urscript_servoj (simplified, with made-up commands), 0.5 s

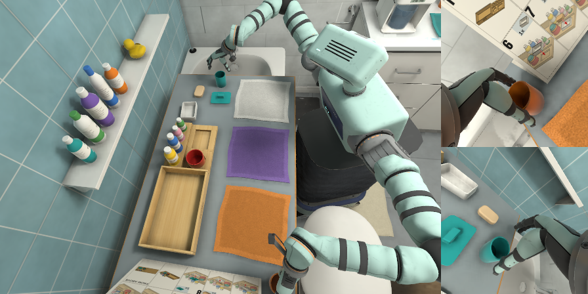R joints 67 108 -39 121 99 -87 97, 525 -407 907, 0 0 -100, 88 -48 0, 81, tips 13 -10 104, 18 87 104, 3 88 105. L joints -26 110 41 108 95 -92 119, 503 507 860, -1 0 -100, -51 -86 1, 80, tips 13 8 104, 18 -83 106, 3 -86 105. Torso joints 99. Base. Camera 588 478 1693, 1 -50 -86, -98 18 -11
right: servoj([1.1744, 1.8885, -0.6876, 2.1059, 1.7268, -1.5233, 1.6881])
right: rq_move(0)
right: set_thumb([0.013, -0.010, 0.104])
right: set_index([0.018, 0.087, 0.104])
right: set_middle([0.003, 0.088, 0.105])
left: servoj([-0.4495, 1.9256, 0.7099, 1.8884, 1.6665, -1.6025, 2.0697])
left: rq_move(2)
left: set_thumb([0.013, 0.008, 0.104])
left: set_index([0.018, -0.083, 0.106])
left: set_middle([0.003, -0.086, 0.105])
set_torso([0.099])
set_base([0.000, 0.000, 0.0000])

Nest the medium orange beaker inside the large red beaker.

left: rq_move(53)
left: set_thumb([0.013, -0.002, 0.105])
left: set_index([0.018, -0.083, 0.105])
left: set_middle([0.004, -0.076, 0.105])
set_base([0.000, 0.000, 0.0001])
